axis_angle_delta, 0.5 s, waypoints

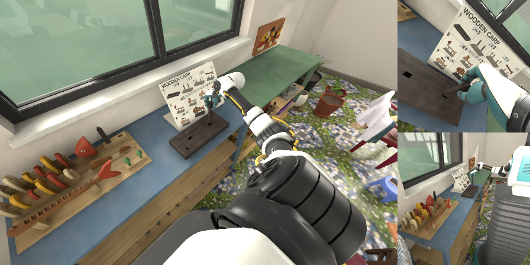R 494 -565 176, 0 1 -100, 100 1 0, 12, tips 15 33 124, 23 60 125, 7 60 125, -9 40 60, -20 39 54. Base. Head -43 49. Camera 51 -59 739, 48 -44 -76, -68 -73 0

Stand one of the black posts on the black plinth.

position: -0.1 -0.1 -0.5; rotation: -0.83 -0.50 -0.26 0.3; gripper: 0.0; thumb: 0.1 1.1 -0.3; index: -0.1 -0.5 -0.1; middle: 0.0 -0.5 -0.2; ring: 0.0 0.0 0.0; little: 0.1 0.0 0.0
base: 0.0 0.0 0.0
